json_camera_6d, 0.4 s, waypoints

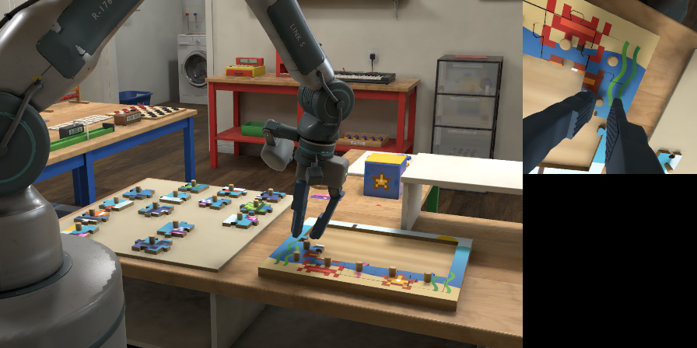R 72 102 1132, -15 93 33, -93 -25 28, 19. Base. Camera 461, 0 -96 -27
{"arm": {"position": [0.072, 0.102, 1.132], "rotation": [-0.343, 0.261, -0.902, -0.928, -0.246, 0.282], "gripper": 0.019}, "base": [0.000, 0.000, 0.000]}

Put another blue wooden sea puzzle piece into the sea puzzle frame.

{"arm": {"position": [0.008, 0.085, 1.155], "rotation": [0.090, 0.268, -0.959, -0.983, -0.130, -0.129], "gripper": 0.019}, "base": [0.000, 0.000, 0.000]}
